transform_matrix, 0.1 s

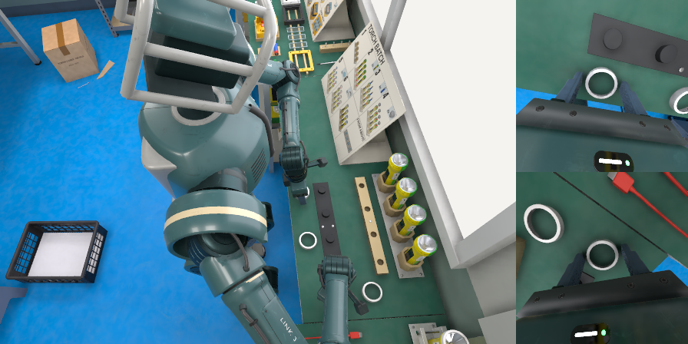R 314 -262 15, 11 -12 -99, -70 -71 0, 68. L 257 77 14, 17 1 -99, 0 -100 0, 68. Base. Camera 147 -432 1007, -3 52 -86, 100 -5 -7
right matrix: 0.700 -0.705 0.115 0.314 -0.695 -0.709 -0.116 -0.262 0.163 0.001 -0.987 0.015; gripper: 0.068
left matrix: 0.985 0.001 0.172 0.257 0.000 -1.000 0.005 0.077 0.172 -0.005 -0.985 0.014; gripper: 0.068
base: 0.000 0.000 0.000

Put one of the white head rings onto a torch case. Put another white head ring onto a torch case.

right matrix: 0.699 -0.705 0.119 0.314 -0.694 -0.709 -0.123 -0.262 0.171 0.004 -0.985 0.016; gripper: 0.049
left matrix: 0.984 0.001 0.177 0.257 0.001 -1.000 -0.002 0.077 0.177 0.002 -0.984 0.014; gripper: 0.049
